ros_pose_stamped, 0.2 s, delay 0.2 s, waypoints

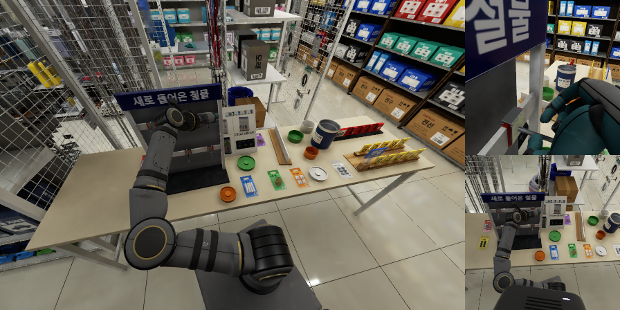R 554 -46 371, 65 -23 -73, -23 -97 10, 9, tips 14 24 90, 15 54 91, 5 37 61. Base. Camera 11 123 765, 61 -32 -73, -46 -89 0
pose: {position: {x: 0.5536, y: -0.0463, z: 0.3715}, orientation: {x: 0.924, y: -0.090, z: 0.359, w: 0.092}}
gripper: {position: 0.0090}
thumb: {thumb_x: 0.0144, thumb_y: 0.0240, thumb_z: 0.0902}
index: {index_x: 0.0148, index_y: 0.0544, index_z: 0.0914}
middle: {middle_x: 0.0053, middle_y: 0.0367, middle_z: 0.0612}
base: {forward: 0.0000, left: 0.0000, turn_left: 0.000}

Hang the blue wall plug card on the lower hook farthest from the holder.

pose: {position: {x: 0.4876, y: -0.0445, z: 0.4089}, orientation: {x: 0.926, y: -0.079, z: 0.368, w: 0.034}}
gripper: {position: 0.0096}
thumb: {thumb_x: 0.0145, thumb_y: 0.0239, thumb_z: 0.0901}
index: {index_x: 0.0139, index_y: 0.0540, index_z: 0.0913}
middle: {middle_x: 0.0053, middle_y: 0.0369, middle_z: 0.0617}
base: {forward: -0.0002, left: 0.0004, turn_left: 0.000}
